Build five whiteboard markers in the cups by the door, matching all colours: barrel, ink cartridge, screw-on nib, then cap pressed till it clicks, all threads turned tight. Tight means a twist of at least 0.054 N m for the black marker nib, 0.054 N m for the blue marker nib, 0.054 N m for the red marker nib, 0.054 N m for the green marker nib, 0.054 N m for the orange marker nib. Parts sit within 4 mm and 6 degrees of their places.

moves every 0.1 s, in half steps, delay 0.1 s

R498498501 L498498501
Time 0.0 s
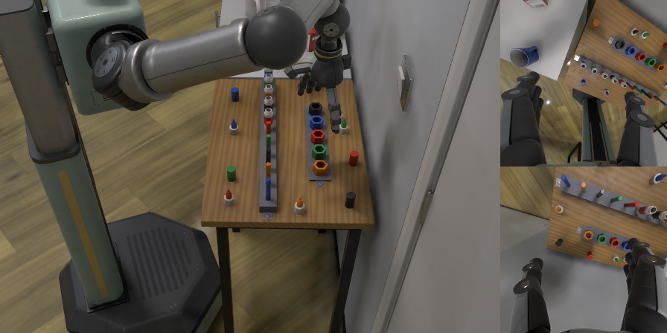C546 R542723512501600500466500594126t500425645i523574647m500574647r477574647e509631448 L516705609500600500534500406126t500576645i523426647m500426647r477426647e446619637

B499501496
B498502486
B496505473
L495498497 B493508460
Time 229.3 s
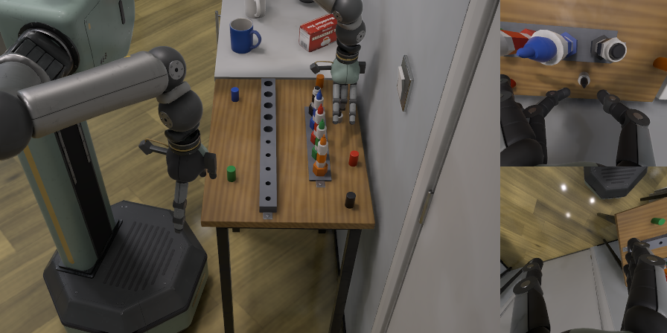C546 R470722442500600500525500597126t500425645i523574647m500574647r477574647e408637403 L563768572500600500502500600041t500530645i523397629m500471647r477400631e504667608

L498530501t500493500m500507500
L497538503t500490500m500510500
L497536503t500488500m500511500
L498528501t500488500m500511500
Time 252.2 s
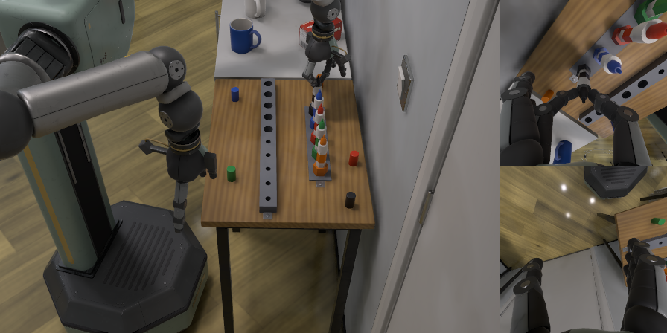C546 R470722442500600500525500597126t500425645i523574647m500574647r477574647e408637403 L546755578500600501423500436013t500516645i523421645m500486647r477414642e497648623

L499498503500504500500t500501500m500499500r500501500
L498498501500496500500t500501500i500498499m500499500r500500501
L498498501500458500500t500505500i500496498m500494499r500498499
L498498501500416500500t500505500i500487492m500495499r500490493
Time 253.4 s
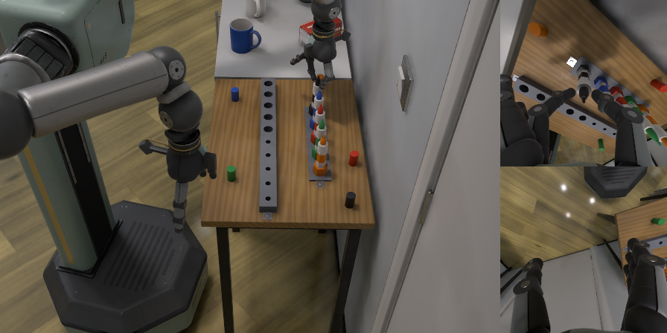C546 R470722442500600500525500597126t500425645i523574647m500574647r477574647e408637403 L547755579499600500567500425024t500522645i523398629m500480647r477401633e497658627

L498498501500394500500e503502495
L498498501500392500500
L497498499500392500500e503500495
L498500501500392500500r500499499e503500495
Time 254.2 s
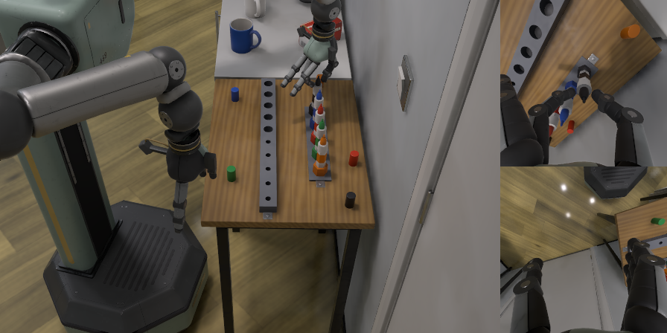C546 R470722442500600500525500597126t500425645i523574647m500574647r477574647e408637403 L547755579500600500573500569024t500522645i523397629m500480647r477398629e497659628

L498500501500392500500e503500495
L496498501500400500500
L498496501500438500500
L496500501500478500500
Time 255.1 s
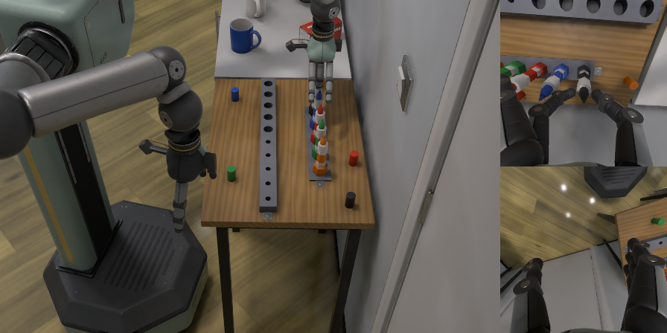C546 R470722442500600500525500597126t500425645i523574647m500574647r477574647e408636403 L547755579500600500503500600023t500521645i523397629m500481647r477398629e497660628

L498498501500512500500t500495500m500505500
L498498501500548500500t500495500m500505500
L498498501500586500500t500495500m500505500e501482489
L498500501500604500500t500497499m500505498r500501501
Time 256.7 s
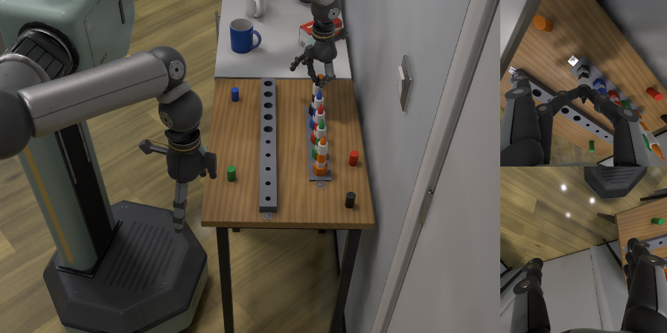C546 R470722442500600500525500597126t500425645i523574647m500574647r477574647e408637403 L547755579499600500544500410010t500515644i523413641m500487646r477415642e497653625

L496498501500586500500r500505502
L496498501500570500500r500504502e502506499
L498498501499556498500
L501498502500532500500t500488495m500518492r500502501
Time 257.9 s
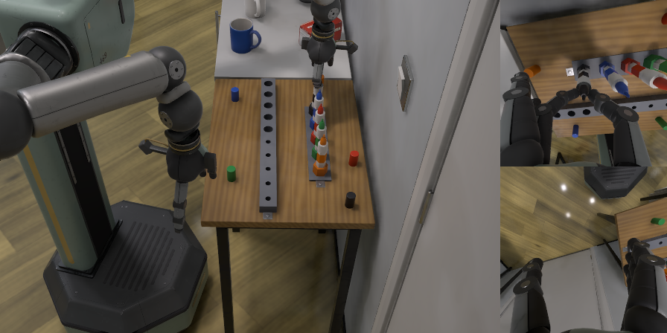C546 R470722442500600500525500597126t500425645i523574647m500574647r477574647e408637403 L547755578500600501477500403012t500516645i523414642m500486646r477422645e497653625

L498494501t500501500m500500499
L496492501t500503500m500497500
L496478501t500508500i500494497m500492500r500492496
L494460502500498500500t500511500i500489493m500489500r500485491
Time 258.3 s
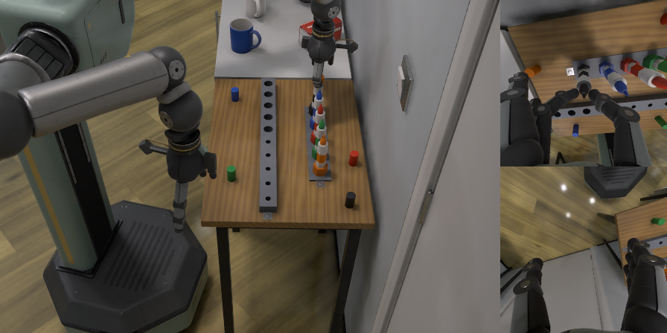C546 R470722442500600500525500597126t500425645i523574647m500574647r477574647e408637403 L546753579500600500477500403017t500518645i523413641m500483646r477421645e496652626

L481446506500490500500t500513500i500488491m500488500r500483490
L460446513500482500500t500511500i500489492m500489500r500484490
L433464520500476500500i500493494r500488491
L413486524500472500500i500495496r500492494
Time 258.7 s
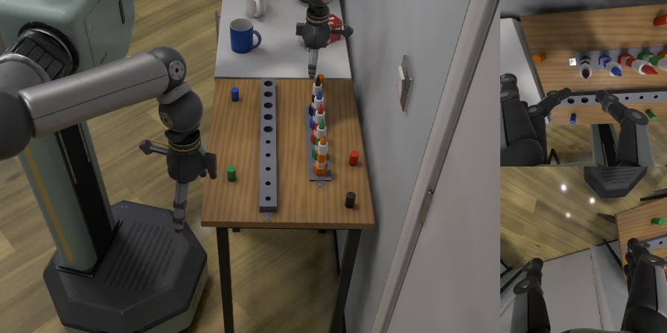C546 R470722442500600500525500597126t500425645i523574647m500574647r477574647e408637403 L538743581500600500489500401042t500531645i523400632m500470646r477402633e491647634

L404500529500468500500
L402504530500468500500
L404510527501468502500
L406516526501470502500
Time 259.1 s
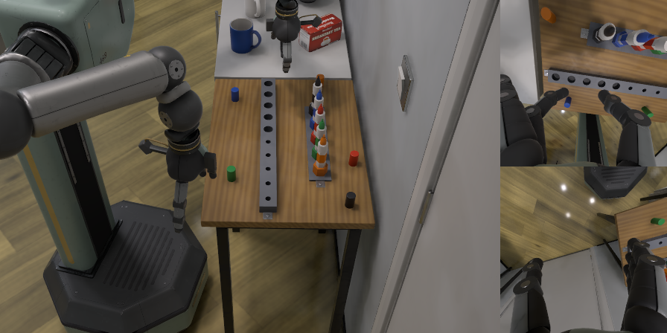C546 R470722442500600500525500597126t500425645i523574647m500574647r477574647e408637403 L520743586501600500510500401046t500532645i523397629m500469646r477398629e485650645

L407522526500470500500e464520545
L407530526498470501500
L413542524499470503500
L419554524501468502500
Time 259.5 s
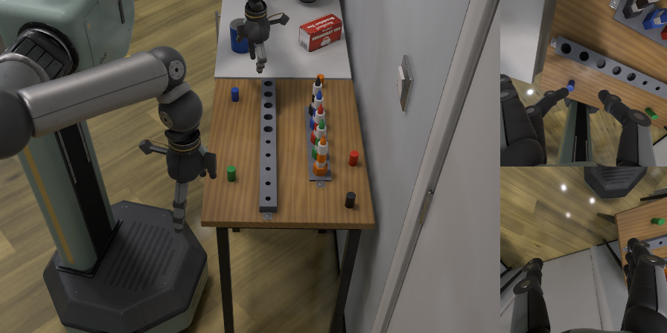C546 R470722442500600500525500597126t500425645i523574647m500574647r477574647e409637403 L500749592500600500533500405046t500533645i523397629m500469646r477398630e476655656

L434566517500468500500
L449574512500470500500
L465570509501476502500e506528498
L483556506500482500500e509518495
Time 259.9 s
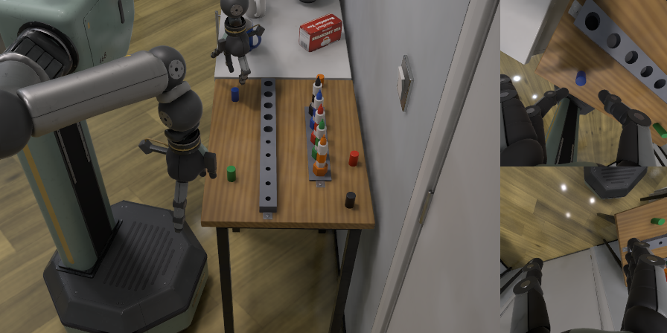C546 R470722442500600500525500597126t500425645i523574647m500574647r477574647e409637403 L487766596499600500555500417046t500533645i523397629m500469646r477398630e473665661

L494534502500488500500e509512495
L496518501500494500500e504512499
hold
hold
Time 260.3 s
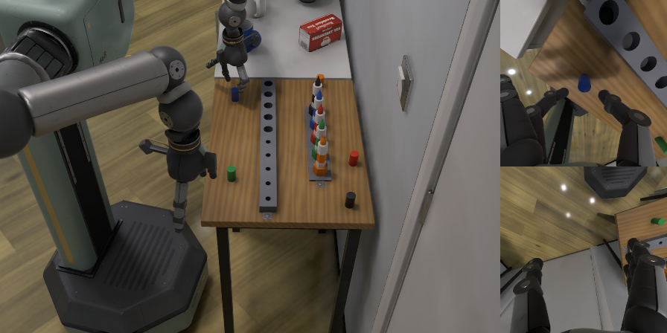C546 R470722442500600500525500597126t500425645i523574647m500574647r477574647e409637403 L486772596499600500560501420046t500533645i523397629m500469646r477398630e474668661

hold
hold
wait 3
L500510500t500497500m500503500
L503520501t500493500m500506500e504516499
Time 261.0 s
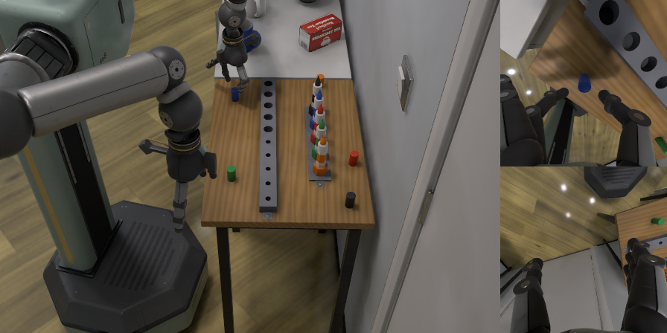C546 R470722442500600500525500597126t500425645i523574647m500574647r477574647e409637403 L486772596500600500560500420045t500532645i523397629m500469646r477398630e474668660

L501526502t500490500m500510500e504522499
L498526501t500488500m500511500e504522499
L500520500t500489500m500511500e505514496
L500512500t500496499m500505499e505506496
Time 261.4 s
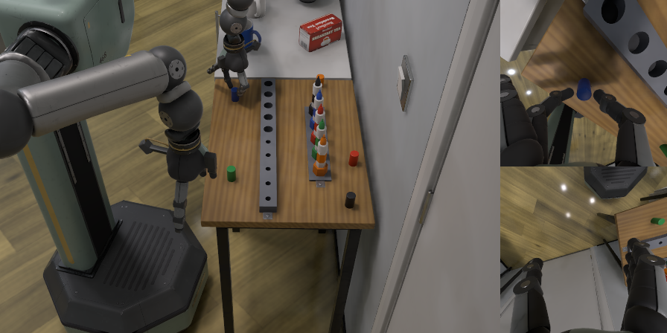C546 R470722442500600499525500597126t500425645i523574647m500574647r477574647e409636403 L487778596499600500560501420024t500522645i523397629m500480646r477398630e475672660

L497504499t500499500m500500501e503502497
Lt500496499m500506498e504502499
L498500501t500490497i500503503m500514495r500503503
Lt500485494i500507506m500523490r500506505
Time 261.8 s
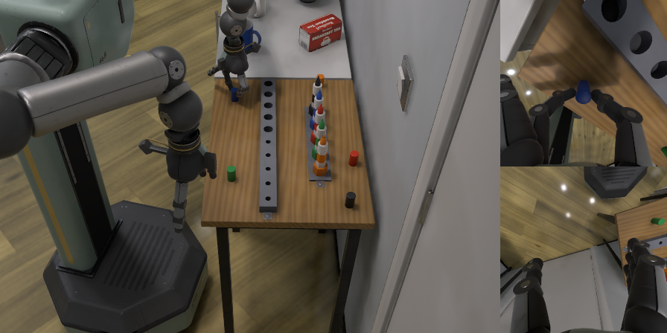C546 R470722442500600500525500597126t500425645i523574647m500574647r477574647e409636403 L487778596500600500560500420019t500519645i523398630m500482646r477398630e475672660

Li500508506m500521491r500507506
Lt500486495i500507506r500506505
L498496501t500489496i500506505m500518493r500506505
L498478501500494500500t500494498i500507504m500511496r500507505
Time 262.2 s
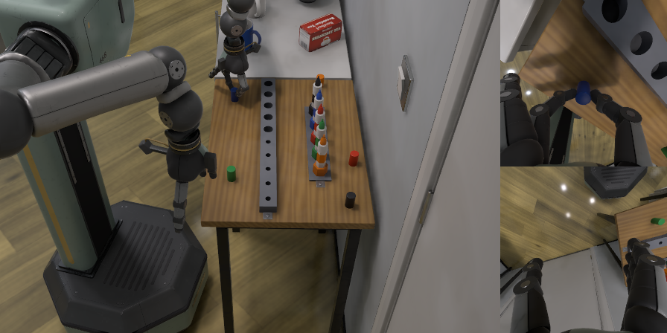C546 R470722442500600500525500597126t500425645i523574647m500574647r477574647e409636403 L487778596499600500560501420017t500518644i523406636m500483646r477405636e475672660

L500458500500486500500t500495499m500509498
L505436496499474498500m500509497
L514422491500462500500r500503502
L526414483500454500500t500493498m500511496r500503502e508458491
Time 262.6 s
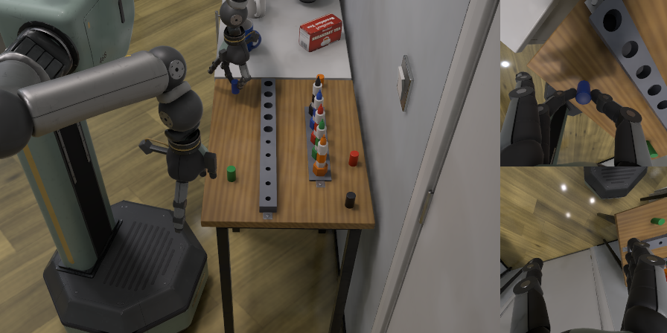C546 R470722442500600499525500597126t500425645i523574647m500574647r477574647e409636403 L488766596500600500574500433019t500519645i523416643m500483646r477411640e472668662

L541414476500450500500t500492497i500495497m500513495e519450475
L555424469503450501500t500490496m500515494e533444464
L566436464501450502500t500489496m500517494e537436452
L575448459500448500500t500487495m500519492e539438445
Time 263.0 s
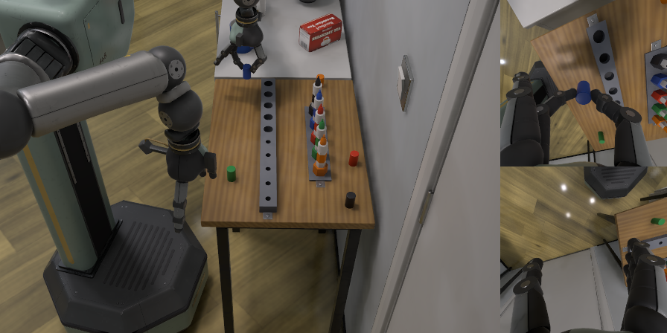C546 R470722442501600499525500597126t500425645i523574647m500574647r477574647e409637403 L500749589499600500594501465018t500519644i523412641m500483646r477413641e478656655

L580458455499448498500t500486495m500521491e542456440
L584468454500450500500e545474437
L584476454500450500500m500521491e545478431
L585484451500448500500e540468424
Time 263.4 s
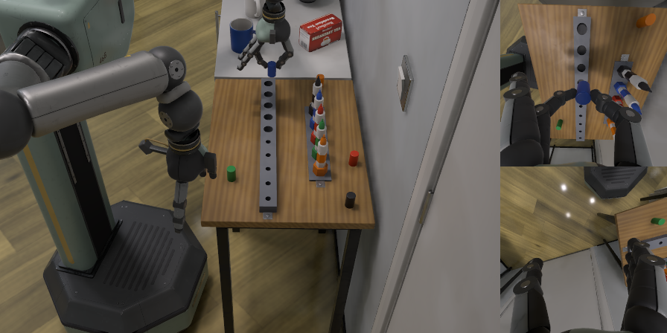C546 R470722442500600499525500597126t500425645i523574647m500574647r477574647e409637403 L519742579499600500600501504017t500518644i523411640m500483646r477413641e487648641

L585488451499450498500e539476420
L586490453501450497500e540494422
L582496454499452498500e538506422
L570498463499460498500
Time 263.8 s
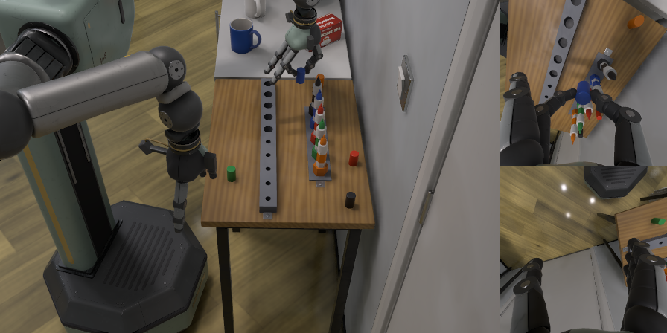C546 R470722442501600499525500597126t500425645i523574647m500574647r477574647e408636403 L537740568499600500592501540017t500518644i523411640m500483646r477413641e495645624

L553498470499468498500
L532498483499480498500t500489496m500518493
L515498493499490498500t500493498m500512496r500501500
L504498499t500495498m500509497
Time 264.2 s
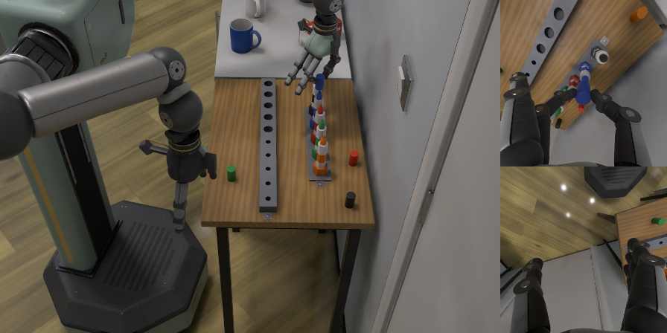C546 R470722441500600500525500597126t500425645i523574647m500574647r477574647e408637403 L546740563500600500583500555018t500518644i523411640m500483646r477413641e498647616

hold
Lt500494498r500503502
Lr500505502
hold
hold
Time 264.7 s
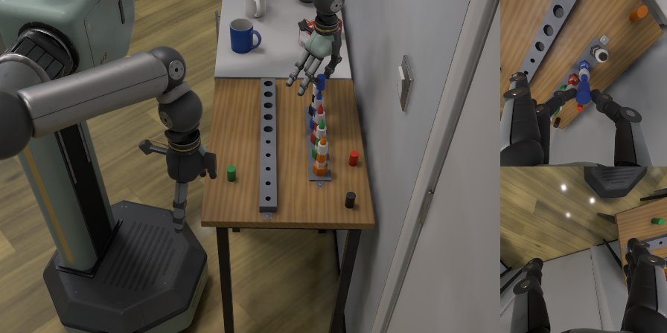C546 R470722442500600500525500597126t500425645i523574647m500574647r477574647e408637403 L546740563500600500583500555018t500519645i523411640m500483646r477419644e498647616

Lr500503501
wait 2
L499506503501500502500
L499514504501500504500
L499524504501500504500
L499532504501500504500
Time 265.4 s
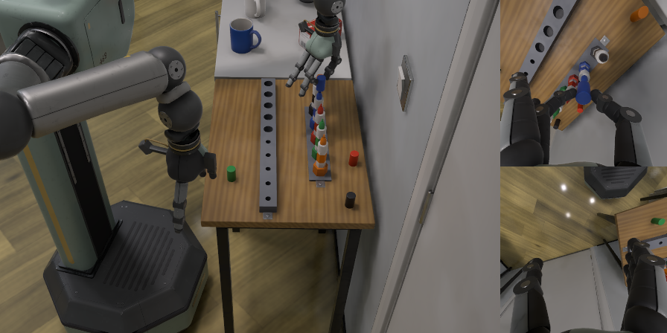C546 R470722442501600500525500597126t500425645i523574647m500574647r477574647e408637403 L546742564498600500583501555018t500519645i523411640m500483646r477421645e499648615

L499532503
L498528501
L498520501
L498514501
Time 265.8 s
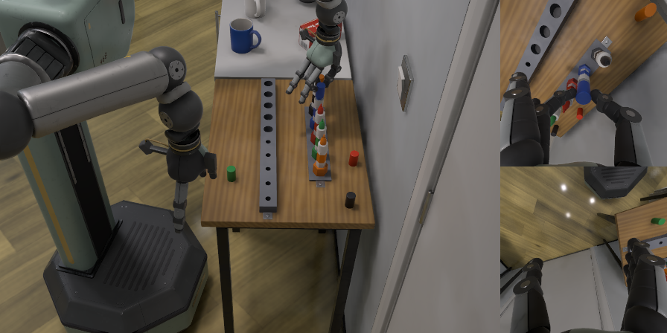C546 R470722442500600500525500597126t500425645i523574647m500574647r477574647e408637403 L546749564497600501583502555018t500519645i523411640m500483646r477421645e500652614

hold
Lt500492498m500512496
Lt500491497m500514495
Lt500489497m500517494
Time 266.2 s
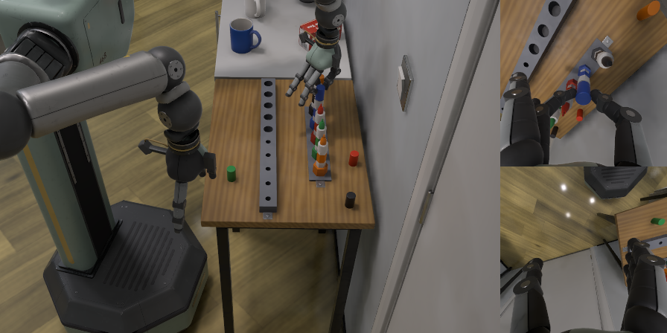C546 R470722442501600500525500597126t500425645i523574647m500574647r477574647e408637403 L546750564497600501583502555018t500519644i523411640m500483646r477421645e500652614

Lt500492497m500513495
Lt500497499m500505499
Lt500501500m500499500
L497502503t500501500
L497500503t500501500m500499500
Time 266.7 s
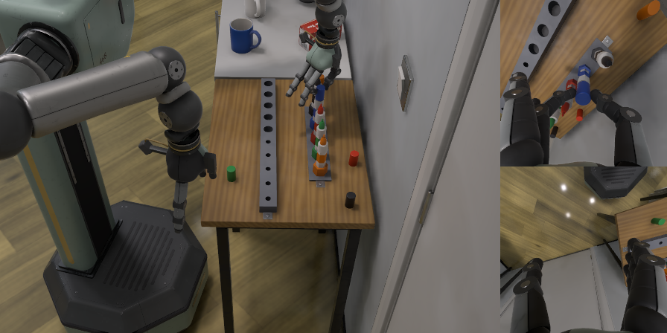C546 R470722442500600500525500597126t500425645i523574647m500574647r477574647e408637403 L547750564497600501583502555020t500519645i523411640m500481646r477421645e500652614

Lt500502500
L498496501t500504500m500497500
L498494501t500509500i500495497m500493500r500492496
L498492501t500511500i500494496m500490500r500484491
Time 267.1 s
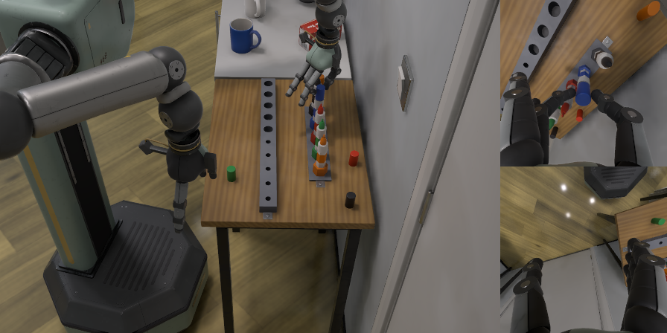C546 R470722442500600500525500597126t500425645i523574647m500574647r477574647e408637403 L546750564497600501583502555026t500523645i523411640m500479646r477421644e500652614

L498478501t500510500i500489491m500491500r500483490
L497458505500496500500i500491493r500485490
L500442519499476498500i500491493r500490492e487468513
L502442539499452498500r500493494e482462523
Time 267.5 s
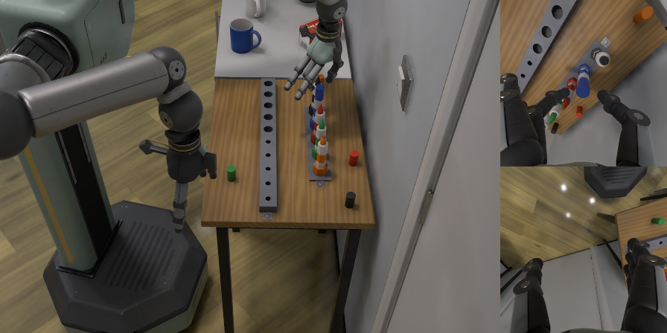C546 R470722441500600500525500597126t500425645i523574647m500574647r477574647e408637403 L547742565497600500579502561044t500532645i523400632m500470646r477402633e499648616

L506462570500434500500m500499500e479478540
L509488594500422500500i500498498r500497498
L510508602500418500500
L510520602502418499500
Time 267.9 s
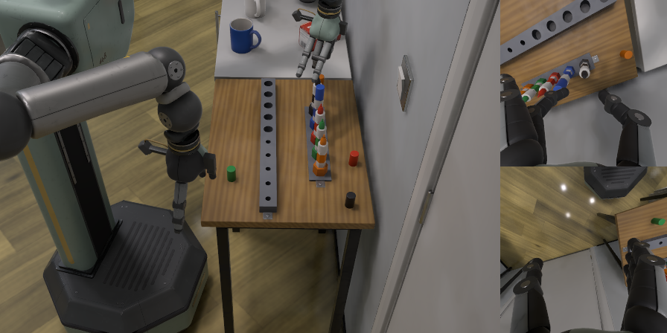C546 R470722441501600500525500597126t500425645i523574647m500574647r477574647e408637403 L549737580498600499542502591045t500533645i523399631m500469646r477397629e495646625

L510532596501418497500i500497497
L508540590501420497500
L508556582502418499500e490536533
L508570569502418499500e495540523
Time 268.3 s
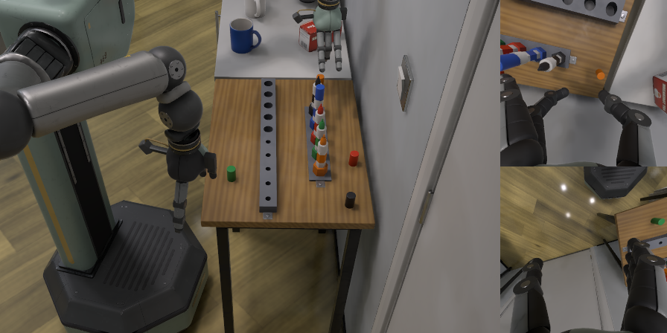C546 R470722442501600500525500597126t500425645i523574647m500574647r477574647e408637403 L551747603499600499474501596046t500533645i523399631m500469646r477397629e490655639

L505584553502418499500e501548515
L503588535502422499500
L500576519502434499500
L499560509501448497500
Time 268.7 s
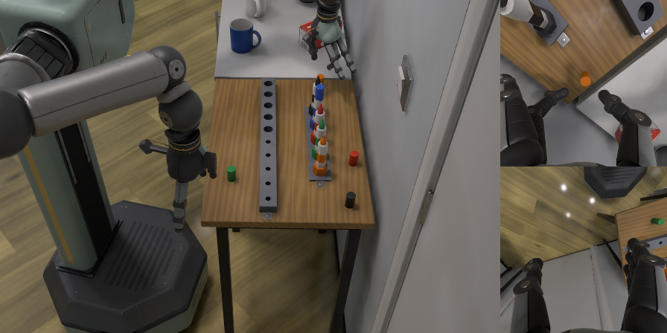C546 R470722442500600499525500597126t500425645i523574647m500574647r477574647e408637403 L553766612499600500425500566046t500533645i523399631m500469646r477397629e491666641

L499536503501468497500
L496518501500484500500
L497504499
hold
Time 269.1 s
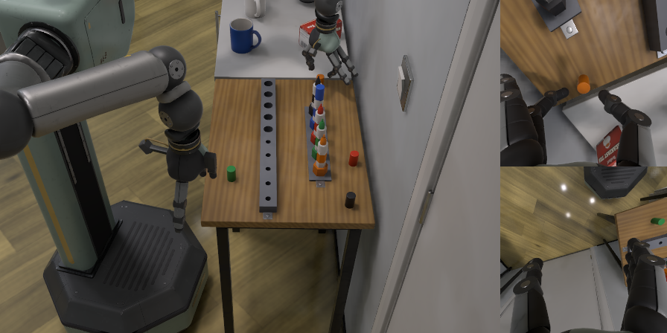C546 R470722442500600499525500597126t500425645i523574647m500574647r477574647e408637403 L553771612500600500416500554046t500533645i523399631m500469646r477397629e491669641

L497498499499500498500
hold
L498498501
hold
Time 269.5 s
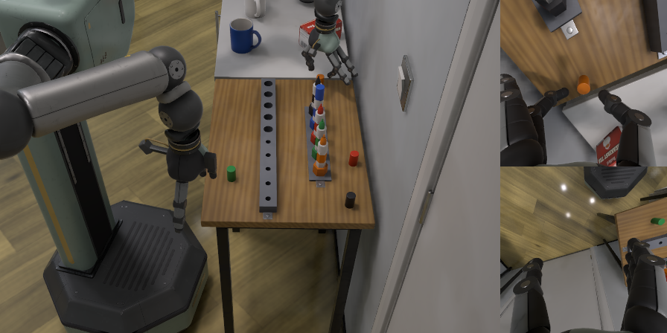C546 R470722442500600500525500597126t500425645i523574647m500574647r477574647e408637403 L553771612500600500416500554046t500533645i523399631m500469646r477397629e491669642

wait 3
L498508501t500499500i500498498m500501500
L501520502t500495500m500505500
L501526502t500492500m500508500
L498524501t500489500m500511500
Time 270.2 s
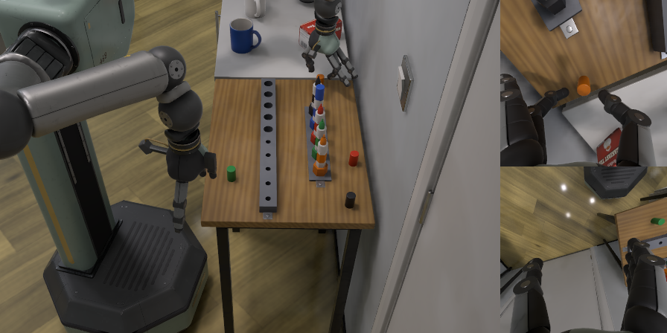C546 R470722442500600499525500597126t500425645i523574647m500574647r477574647e408637403 L553775612500600500416500554042t500531645i523400632m500471646r477397629e492671641

L498518501t500488500m500511500
L498510501t500499500m500502500
Lt500494498i500499499m500509497r500502501
Lt500499500i500497497m500502500r500500499
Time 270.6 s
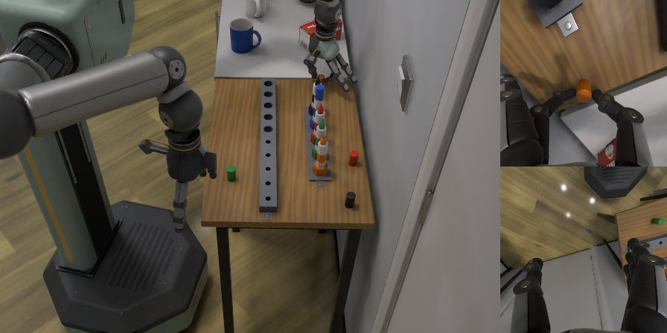C546 R470722442500600499525500597126t500425645i523574647m500574647r477574647e408637403 L553778613500600500416500554024t500522645i523400632m500480646r477397629e492673640

Lt500496500m500504500r500499499
Lt500498500i500497497m500503500r500499499
Lt500492497i500500499m500512495r500502502
Lt500487495i500503502m500520491r500506505
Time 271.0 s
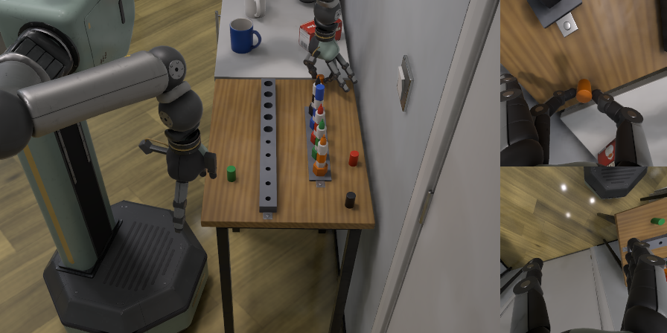C546 R470722442500600500525500597126t500425645i523574647m500574647r477574647e408637403 L553778613500600500416500554021t500521645i523401632m500482646r477397629e492673640

L497496499i500505504m500520491r500506505
L497478499500502500500t500486495i500505503m500520492r500506505
L497456499500506500500i500503502r500506505
L498430492500510500500i500502501r500507505e498460501
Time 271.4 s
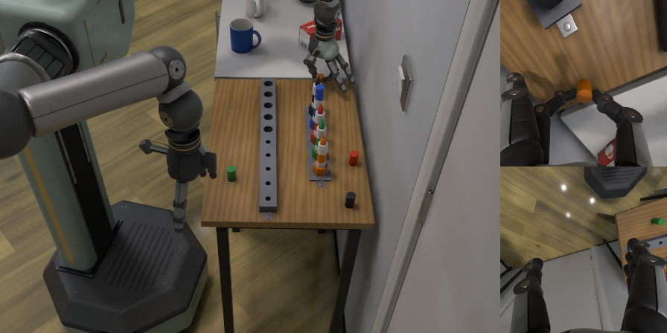C546 R470722442500600499525500597126t500425645i523574647m500574647r477574647e408637403 L553775612500600500416500555018t500520644i523410639m500484645r477404634e491671641

L496414482500514500500r500507504
L497404465500520500500i500498499r500507504
L495404451501520502500m500521491r500507504
L493412433501520502500r500507504e512448465
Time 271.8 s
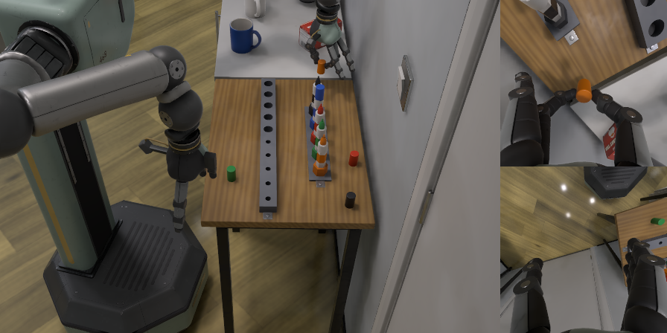C546 R470722442500600499525500597126t500425645i523574647m500574647r477574647e409636403 L552757607501600500424501564018t500519644i523414642m500484646r477412640e491661640

L493424420500520500500r500507504e516446453
L492438412502520499500i500499499r500507504e518454446
L490450404500520500500e521452434
L490462398500520500500e523460427
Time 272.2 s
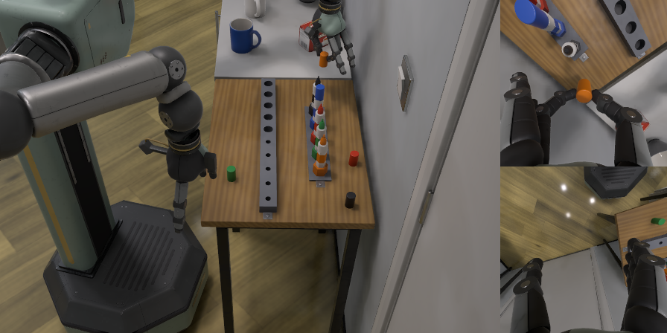C546 R470722442500600499525500597126t500425645i523574647m500574647r477574647e408637403 L551742589501600500434500575018t500519644i523413641m500484646r477420644e494649630

L491468396500520500500e524474425
L491478394500520500500e523486423
L491484394500520500500
L489488390498522501500
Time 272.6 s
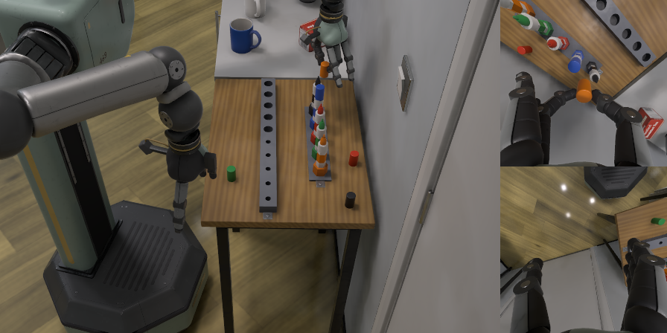C546 R470722442500600500525500597126t500425645i523574647m500574647r477574647e408636403 L549736566501600501447500585018t500519644i523415643m500484646r477422645e498645614

L490492392498522501500e510484408
L490496392498520501500e506482397
L491498394500520500500
L490504392499520498500
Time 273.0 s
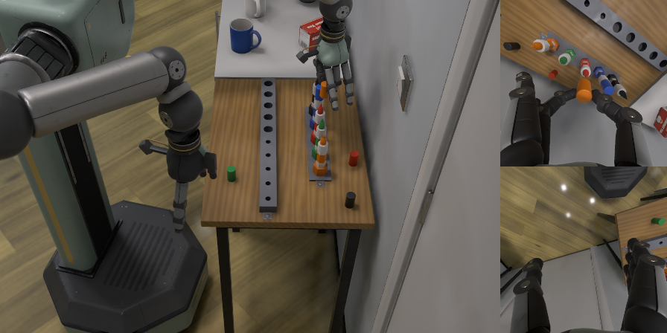C546 R470722441500600500525500597126t500425645i523574647m500574647r477574647e408636403 L548735542500600500461500592018t500519644i523416643m500484646r477422645e500642593

L491510396499520498500
L492516418498516501500
L494520443498512501500
L497518472499508498500
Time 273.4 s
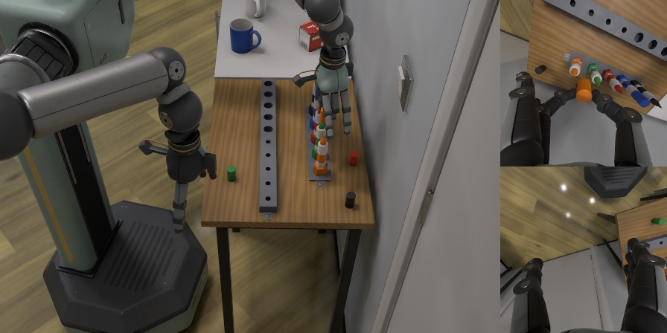C546 R470722441500600500525500597126t500425645i523574647m500574647r477574647e408637403 L546738521500600500473500596018t500519644i523416643m500484646r477422645e499646576

L498512488
hold
hold
hold
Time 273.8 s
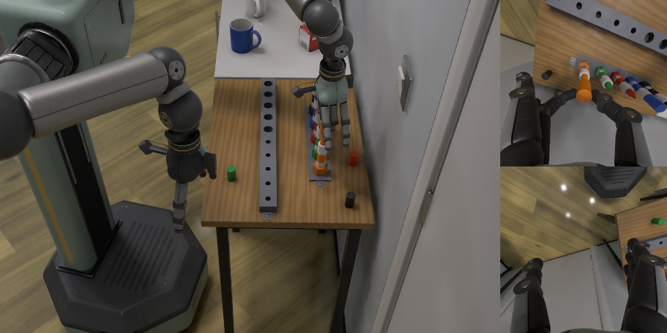C546 R470722441500600500525500597126t500425645i523574647m500574647r477574647e408636403 L546740518500600500476500597018t500519644i523416643m500484646r477422645e499647574

hold
L497500503500502500500
hold
hold
L499498503
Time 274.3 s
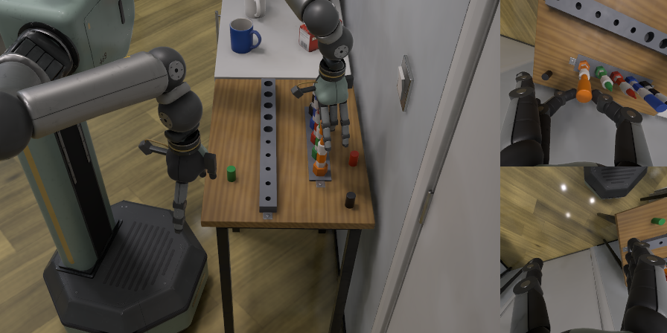C546 R470722441500600500525500597126t500425645i523574647m500574647r477574647e408637403 L546740518500600500477500597018t500519644i523416643m500484646r477422645e499647574

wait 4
L499504504496500501500
L500512506494500502500
L500524506
L499532504498498501500
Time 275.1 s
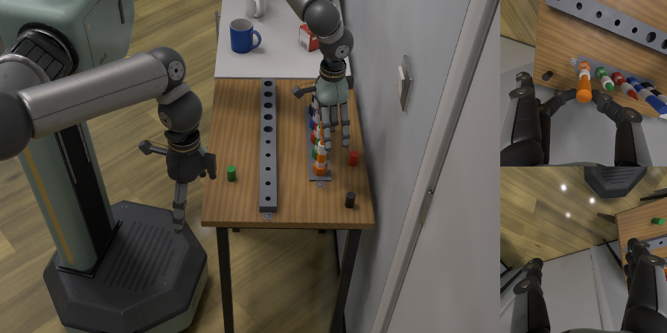C546 R470722441501600500525500597126t500425645i523574647m500574647r477574647e408637403 L546742518500600498477502597018t500519644i523416643m500484646r477422645e500649576

L499532503
L499526503498500501500e502514493
L499520503
L497514503
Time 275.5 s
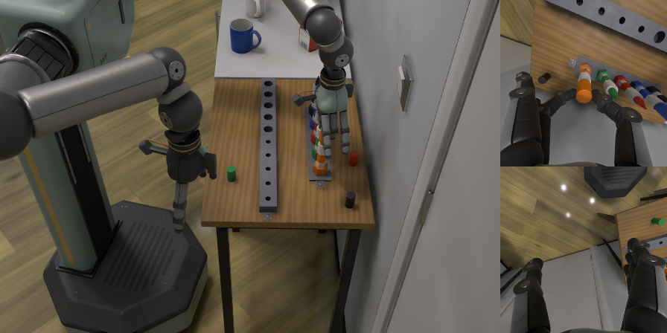C546 R470722441500600500525500597126t500425645i523574647m500574647r477574647e408637403 L546749518499600497476502597018t500519644i523416643m500484646r477422645e501652576

L497506503
hold
hold
Lt500493498i500498499m500511496
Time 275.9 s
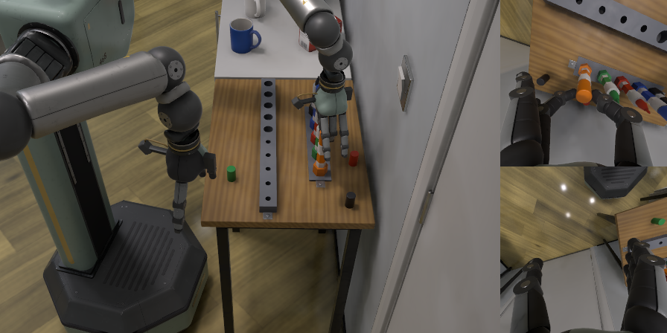C546 R470722441501600500525500597126t500425645i523574647m500574647r477574647e408637403 L546750518499600497476503597017t500519644i523416643m500484646r477422645e501653576

Lt500501500i500499500m500501500
L499500503m500499500
L499498503t500501500
Lt500501500m500499500
L497496503t500501500m500499500r500498499
